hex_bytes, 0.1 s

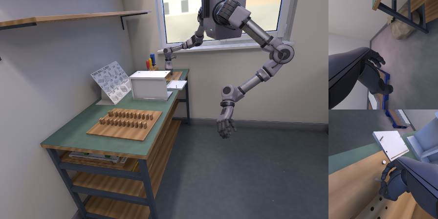R 3 574 1846, -9 97 23, 9 24 -97, 0, tips 15 40 108, 22 57 110, 5 44 63, -12 41 57, -27 39 52. L 286 601 792, 34 83 -45, 85 -6 53, 65, tips 15 -6 124, 24 -87 125, 5 -87 125, -14 -86 122, -36 -87 109. Base. Camera 1417, -5 47 88, 99 11 0

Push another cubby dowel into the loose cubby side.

7FF7FD7FA800800800FF1800800800800800800800800800800800800800800800800800800800800800520800800800800800800800800800800800800800800800800800800
